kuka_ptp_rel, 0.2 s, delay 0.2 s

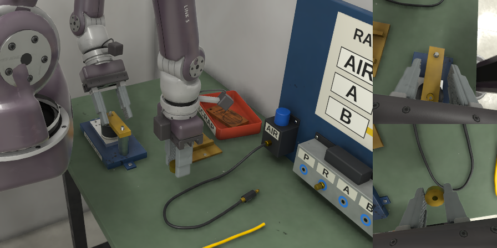R joints -24 22 61 85 1 12 -160, 346 -59 876, 0 0 -100, 5 -100 0, 30. L joints 25 43 43 108 86 37 -22, 289 149 877, 5 -64 -77, -100 -7 0, 45. Torso joints 802. Base. Camera 44 -676 1424, 38 74 -55, 90 -44 3

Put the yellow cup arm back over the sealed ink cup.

R: PTP_REL {A1 -6.89, A2 0.10, A3 -1.73, A4 -0.74, A5 -0.90, A6 2.36, A7 -0.18}
R: GRIP(0.0)
L: PTP_REL {A1 5.59, A2 -0.59, A3 -4.96, A4 2.53, A5 -9.99, A6 -0.83, A7 5.74}
